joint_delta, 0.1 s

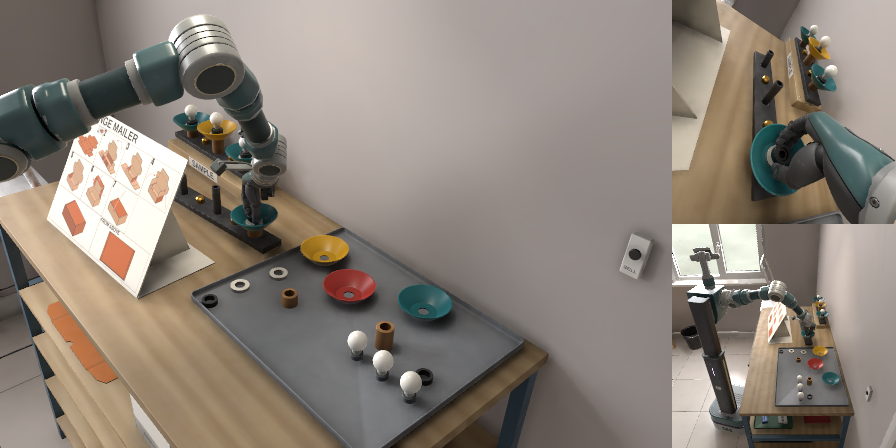R joints 28 115 -88 90 21 21 79, 249 -635 75, 0 2 -100, 99 -15 0, 27, tips 15 26 124, 25 66 126, 6 69 126, -10 43 57, -22 42 51. Torso joints 788. Base. Camera -910 -245 787, 76 -40 -52, -44 -90 3

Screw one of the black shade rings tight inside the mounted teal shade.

R499499500497497503497505t500495500i499504499m500504499r500499502l501499501
